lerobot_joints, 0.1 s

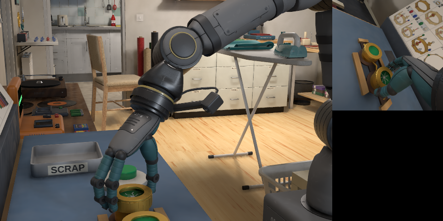R joints 19 6 27 112 19 31 -37, 489 78 62, -1 0 -100, 86 51 -1, 61, tips 13 3 104, 18 76 105, 3 76 106. Torso joints 397. Camera 585 605 306, -26 -94 -23, -96 26 1
{"j1.pos": 18.6, "j2.pos": 5.6, "j3.pos": 26.9, "j4.pos": 111.9, "j5.pos": 19.5, "j6.pos": 31.0, "j7.pos": -37.2, "grip.pos": 76, "thumb_x.pos": 12.7, "thumb_y.pos": 2.7, "thumb_z.pos": 104.5, "index_x.pos": 18.1, "index_y.pos": 76.1, "index_z.pos": 105.3, "middle_x.pos": 2.9, "middle_y.pos": 76.3, "middle_z.pos": 105.6, "t1.pos": 396.8}

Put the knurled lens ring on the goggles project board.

{"j1.pos": 9.3, "j2.pos": 2.8, "j3.pos": 24.6, "j4.pos": 115.2, "j5.pos": -18.1, "j6.pos": 27.1, "j7.pos": 23.3, "grip.pos": 75, "thumb_x.pos": 12.8, "thumb_y.pos": 3.0, "thumb_z.pos": 104.5, "index_x.pos": 18.1, "index_y.pos": 75.9, "index_z.pos": 105.3, "middle_x.pos": 2.9, "middle_y.pos": 76.2, "middle_z.pos": 105.6, "t1.pos": 396.8}
